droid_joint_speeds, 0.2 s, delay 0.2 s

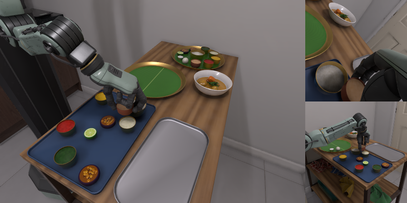R joints 1 3 104 24 -78 -40, 557 89 85, 0 0 -100, 76 65 0, 49, tips 20 22 148, 31 90 150, 8 90 149, -13 50 68. Torso joints 802. Base. Camera 874 -172 456, -46 60 -65, 77 63 4

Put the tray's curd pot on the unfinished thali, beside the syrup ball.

[-0.59, -0.08, 0.09, -0.32, 0.17, 0.56, 0.70, 0.000, 0.000, 0.000, 0.000, 0.000, 0.000, 0.000, 0.000, 0.000, 0.000, 0.000, 0.000, 0.000, 0.000, 0.000, 0.00]
